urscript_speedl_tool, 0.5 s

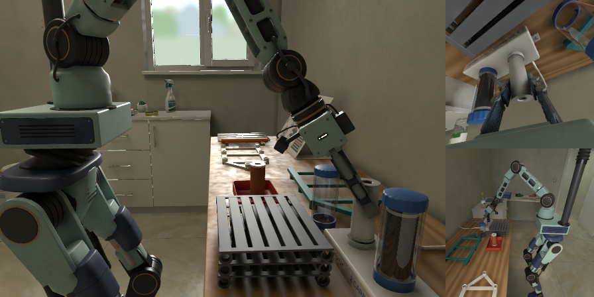R 264 225 531, 55 82 -15, 26 0 97, 41. Base. Camera 354, 0 23 97, 100 1 0

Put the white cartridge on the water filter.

speedl(in_tool([0.004, 0.000, 0.006, 0.00, 0.00, 0.00]), a=5)
rq_move(199)
set_base([0.000, 0.000, 0.000])
